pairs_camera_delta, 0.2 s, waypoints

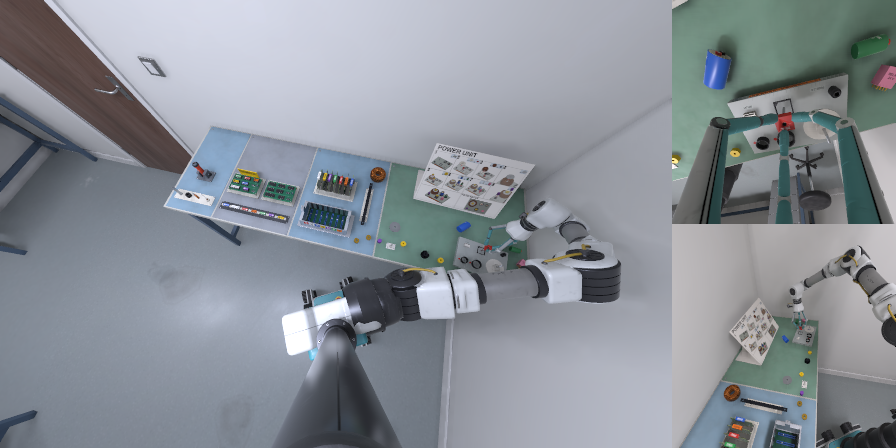R 697 105 1017, -11 50 86, 43 81 -41, 22, tips 0 -17 199, 17 9 199, -14 9 199. Base. Camera 1926, -1 -36 -93

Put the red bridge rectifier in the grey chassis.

position x=-1 y=+2 z=+7 rotation rx=-1.5 ry=-0.8 rz=+0.8 grip=-15 thumb thumb_x=+0 thumb_y=+13 thumb_z=-4 index index_x=-11 index_y=-12 index_z=-5 middle middle_x=+7 middle_y=-8 middle_z=-3 | base forward=+0 left=+0 turn_left=+0.0
